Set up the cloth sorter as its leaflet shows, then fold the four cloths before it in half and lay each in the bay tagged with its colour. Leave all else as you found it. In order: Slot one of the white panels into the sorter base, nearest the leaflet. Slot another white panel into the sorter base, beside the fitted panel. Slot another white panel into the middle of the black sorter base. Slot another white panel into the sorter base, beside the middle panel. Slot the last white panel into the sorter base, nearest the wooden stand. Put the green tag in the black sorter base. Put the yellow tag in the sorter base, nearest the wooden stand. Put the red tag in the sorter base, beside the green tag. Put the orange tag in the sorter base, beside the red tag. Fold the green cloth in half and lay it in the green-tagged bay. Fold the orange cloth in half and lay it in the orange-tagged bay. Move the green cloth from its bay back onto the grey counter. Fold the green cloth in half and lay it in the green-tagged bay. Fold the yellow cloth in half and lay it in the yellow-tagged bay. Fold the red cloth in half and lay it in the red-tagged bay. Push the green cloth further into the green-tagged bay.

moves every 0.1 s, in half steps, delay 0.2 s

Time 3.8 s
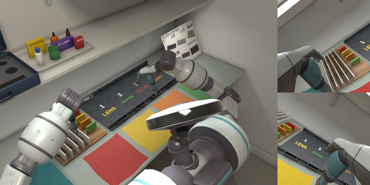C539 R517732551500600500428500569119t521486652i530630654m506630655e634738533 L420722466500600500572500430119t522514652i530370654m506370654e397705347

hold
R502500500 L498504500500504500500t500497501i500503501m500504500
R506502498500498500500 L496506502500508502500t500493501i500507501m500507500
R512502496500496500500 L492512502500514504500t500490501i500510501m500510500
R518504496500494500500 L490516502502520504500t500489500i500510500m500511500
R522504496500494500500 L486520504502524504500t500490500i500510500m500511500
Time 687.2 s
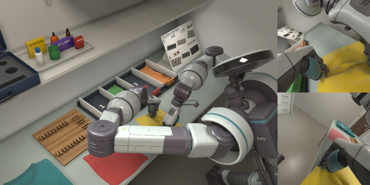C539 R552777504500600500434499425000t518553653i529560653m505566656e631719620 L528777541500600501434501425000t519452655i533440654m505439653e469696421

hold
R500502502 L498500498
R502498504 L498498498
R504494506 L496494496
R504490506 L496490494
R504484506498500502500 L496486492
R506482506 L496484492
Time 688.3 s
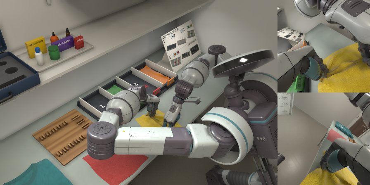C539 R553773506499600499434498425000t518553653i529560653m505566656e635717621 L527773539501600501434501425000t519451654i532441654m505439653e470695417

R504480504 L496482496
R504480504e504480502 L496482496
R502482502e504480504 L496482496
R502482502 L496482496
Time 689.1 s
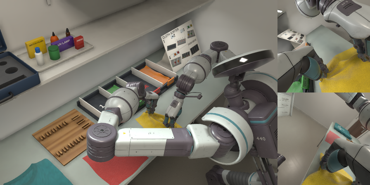C539 R555766508499600499434498425000t518553653i529560653m505566656e637711622 L525766537502600501433502425000t519451654i532441654m505439653e470693414

hold
hold
hold
hold
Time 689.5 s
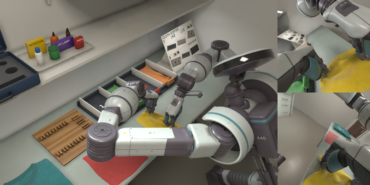C539 R555764508499600499434498425000t518553653i529560653m505566656e638710622 L524764537502600501433502425000t519451654i532441654m505439653e470692413

R500496500 L500496500
R500492500 L498492500502498500500
R498488498 L498488500
R498484498 L498484500
R498480498 L496480502
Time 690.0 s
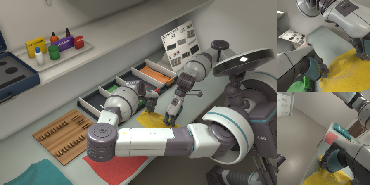C539 R555763508499600499434498425000t518553653i529560653m505566656e638709622 L524763537501600502434502425000t519451654i532441654m505439653e470692413

R498476500 L494478502
R498474500 L496476502
R498476500 L496474500
R498476498 L494474502500502498500
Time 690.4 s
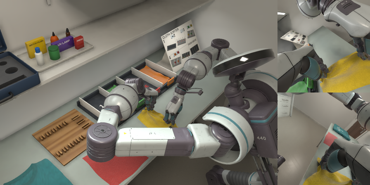C539 R554758508499600499434498425000t518553653i529560653m505566656e637707622 L523758537502600502434502425000t519451654i532441654m505439653e471691412

R496476498498500500500 L494476502e502488496
R496476500 L494478502
R498476502e504480502 L494476502502500500500
R496474502500500502500 L496476502
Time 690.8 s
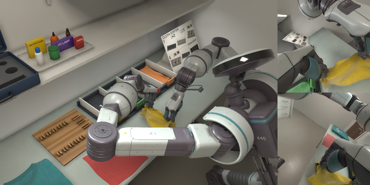C539 R554753507499600498434498425000t518553653i529560653m505566656e637704622 L522753537502600502433503425000t519451654i532441654m505439653e471689411

R496474500 L494474502
R496476500 L494476504
R496476502 L494476504500498498500
R498480502 L496480502
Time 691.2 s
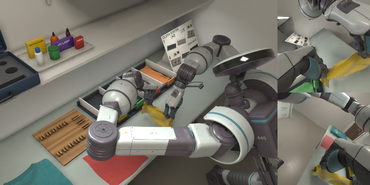C539 R553748508498600498434497425000t518553653i529560653m505566656e637700622 L521748538502600503433504425000t519451654i532441654m505439653e471687411

R498482502 L496482502502500500500
R498486500 L496486502
R498490500 L498490502
hold
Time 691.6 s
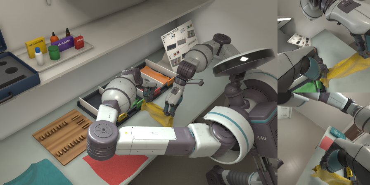C539 R553744508498600498434497425000t518553653i529560653m505566656e636698622 L520744538503600504434505425000t519451654i532441654m505439653e471686410

L500498500
hold
hold
hold
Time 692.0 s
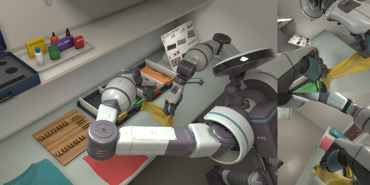C539 R552743508498600498434497425000t518553653i529560653m505566656e636697622 L520743538503600504434505425000t519451654i532441654m505439653e472686410

hold
hold
hold
hold
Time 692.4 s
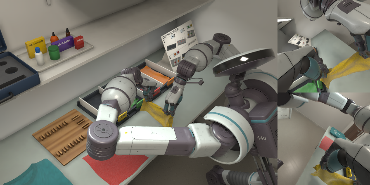C539 R552743508498600498434497425000t518553653i529560653m505566656e636697622 L520743538503600504434505425000t519451654i532441654m505439653e472686410

hold
hold
hold
hold
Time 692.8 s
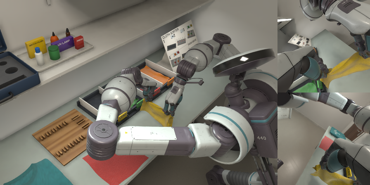C539 R552743508498600498434497425000t518553653i529560653m505566656e636697622 L520743538503600504434505425000t519451654i532441654m505439653e472686410

hold
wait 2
R494500494 L494500496500500498500
R486498488498500502500 L486500490
R478498482 L476500480502500498500
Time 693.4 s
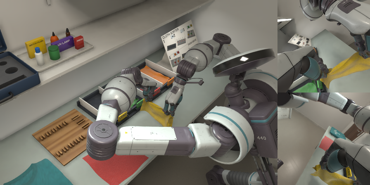C539 R552743508498600498434497425000t518553653i529560653m505566656e636697622 L520743538503600504434505425000t519451654i532441654m505439653e472686410

R472498476e460494490 L470498474e508506464
R466498468e448490488 L466498468502500498500e508506458
R462498464498500502500e444492484 L460496466502500498500e506510452
R460498464 L458498464502500498500e508518452
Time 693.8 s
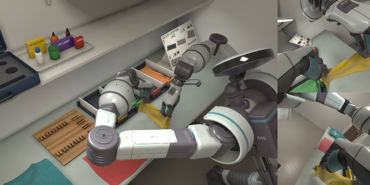C539 R547742503498600497434496425000t518553653i529560653m505566656e630697621 L515742534505600505434507425000t519451654i532441654m505439653e472688405

R460498464 L456498464502500498500e510514452
R458496464 L458498462502500496500e512510450
R458498462498500502500 L458498462502500496500
R458496464 L458498464502500498500
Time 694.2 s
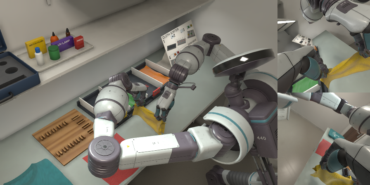C539 R539742496497600496434495425000t518553653i529560653m505566656e618695616 L506742526506600507434509425000t519451654i532441654m505439653e474691395

R460498464498500502500 L456498464502500498500
R460498464 L458496464502500498500
R458498462498500504500e452496474 L458498464502500498500
R458496462 L458498464502500498500
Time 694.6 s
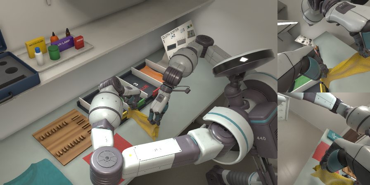C539 R530741487497600495434494425000t518553653i529560653m505566656e606696611 L498741518508599509434512426000t518451654i532441654m505439653e477694386

R458496464 L458498464504500498500
R458498466498502502500 L456498464502500496500
R456498470 L452498468502500496500e510504476
R454498474498500502500 L450498474502500498500e508500482
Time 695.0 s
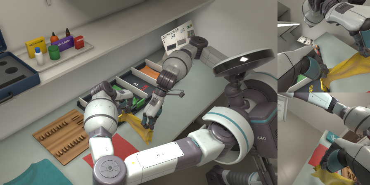C539 R522741479495600494434493425000t518553653i529560653m505566656e596695605 L489741510510599512434515426000t518451654i532441654m505439653e480696378

R450498478498500504500 L450498478502500498500e506500486
R448500486498500504500 L448500484502500498500
R446498492498500504500 L446498492502500498500
R446498500496500504500 L444500500502500498500
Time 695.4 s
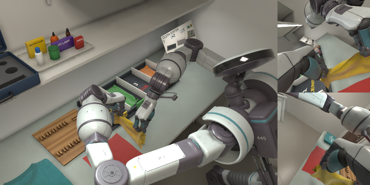C539 R511740474494600493434491426000t518553653i529560653m505566656e587695599 L479740504512598514435518427000t518451654i532441654m505439653e482697374

R446498508e486510490 L444500508504500498500
R448500516496500502500e490506492 L446500514
R450500520498500504500 L450500520502498500500
R452500526498500504500 L452500526502498500500
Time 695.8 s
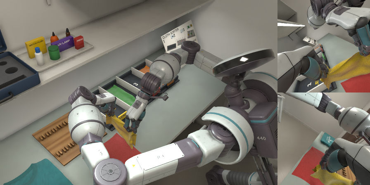C539 R500740474493599491434488426000t518553653i529560653m505566656e583698595 L467740504514598516435522427000t518451654i532441654m505439653e481698376

R454500530 L454500530502500500500e484494540
R456500534496502502500 L456500534502500500500e484492544
R458500536496502504500 L456502536e484494546
R458500536 L456502534502498500500e486500542
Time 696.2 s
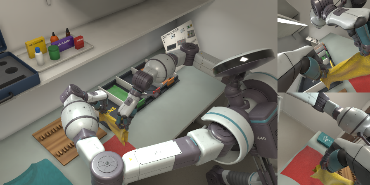C539 R490740479491599489434486426000t518553653i529560653m505566656e581700594 L457740509515597518435523427000t518451654i532441654m505439653e478697383

R458502536498500502500 L458502534e486498546
R456500534498500502500 L456500534504500502500
R458498534498500504500 L456500536504500502500
R460504536 L458502536
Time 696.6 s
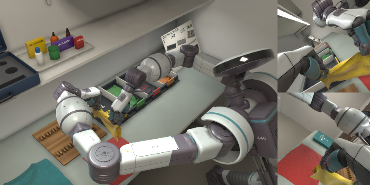C539 R480740486490599487434483426000t518553653i529560653m505566656e581703594 L447740516515597519436524427000t518451654i532441654m505439653e475697393

R458500538498500504500 L458502536502500500500
R456500536e492512494 L456502534e490496552
R458500534498500502500e492508494 L456500534502498500500e492494552
R458500534498500502500e490510492 L458498534502498500500e494498556
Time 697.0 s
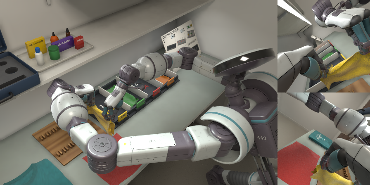C539 R471740494488598485435481427000t518553653i529560653m505566656e581707593 L438741524516597521436526428000t518451654i532441654m505439653e472698404

R458500536498500504500e492512490 L458500536e492502556
R458502536e490512490 L456502536502500500500e498504562
R458502536498502502500e488512488 L456502536504500502500e496512562
R458502536498502502500e488512486 L456502534e496518562
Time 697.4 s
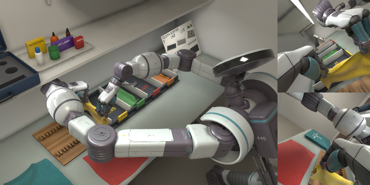C539 R462740501486598484436479427000t518553653i529560653m505566656e578709591 L429740531516596522436527428000t518451654i532441654m505439653e470697416

R456500534498500504500e484510484 L456502534502498500500
R456500534e484508482 L456502536
R460506534e482504482 L460508536e507512582
R470516526504500496500 L472516530500500504500e504520566
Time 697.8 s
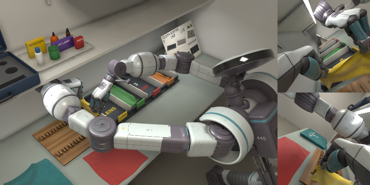C539 R452740508485597482436477427000t517553653i529560653m505566656e575712588 L419741538517596525437529428000t518451654i532441654m505439653e469700430

R482524518508502494500 L482526520498500504500
R492524506510502494500 L492524508498500504500
R498518502508500494500 L500518502498500504500
R500508500 L502510500
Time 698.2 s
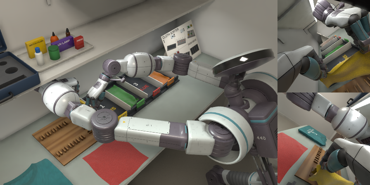C539 R446744513488598485435481427000t517553653i529560653m505566656e572712584 L413745543516596524436528428000t518451654i532441654m505439653e470703444

R500502500502500498500
hold
hold
hold
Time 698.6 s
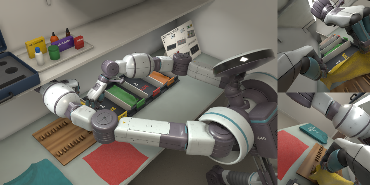C539 R446746513490599488434485426000t517553653i529560653m505566656e570711582 L413747543514596523436527428000t518451654i532441654m505439653e470704444

hold
hold
hold
hold
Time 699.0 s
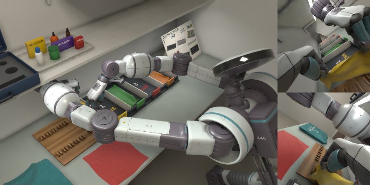C539 R446746513490599488434485426000t517553653i529560653m505566656e570711582 L413747543514596523436527428000t518451654i532441654m505439653e470704444

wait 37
R504502502 L502502504
R506502506502500498500 L506504506
R508504510504500498500 L510504510
R512506512504500496500 L512506512502500498500
R516508516504500494500 L514508516
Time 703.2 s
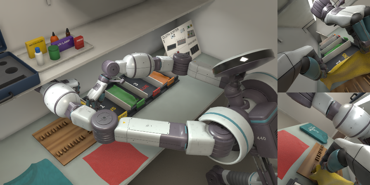C539 R447746514491599489434485426000t517553653i529560653m505567656e571711582 L414747544514596523436527428000t518451654i532441654m505439653e470704444

R516508518506500494500 L518510518
R518510518506500494500 L518510520502500498500
R518510518506500494500 L518510520
R516510518506500494500e510486510 L518510520
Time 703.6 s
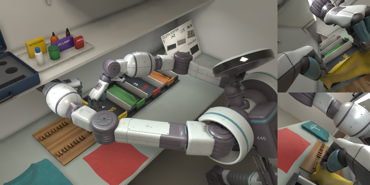C539 R450748517494600492434490426000t517553653i529560653m505567656e572710584 L417748547515596524436528428000t518451654i532441654m505439653e470706444

R516510518506500494500 L518510520
R518510518506500494500 L518512518502498498500
R518512518508500494500 L518512518e500504496
R516512516508500492500 L516514518
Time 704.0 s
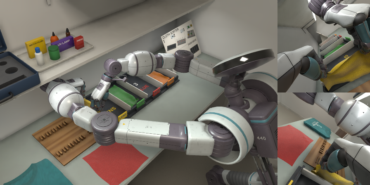C539 R454750521498600497434496425000t517553653i529560653m505567656e574708586 L421751551516596525436529429000t518451654i532441654m505439653e470708445

R516512516506500492500 L516512518
R516512516506500494500 L518516518
R516514518506500494500 L518514518
R516514518506500492500 L518514518
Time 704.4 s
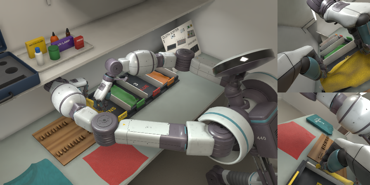C539 R457753525502600502434503425000t517553653i529560653m505567656e575707588 L424753555516595525437530428000t518451654i532441654m505439653e470709445

R514514518506500492500 L516514518
R514514516508500494500 L516516518
R516516516508500494500 L516516518
R516516516506500494500 L516516518502500500500e500504506
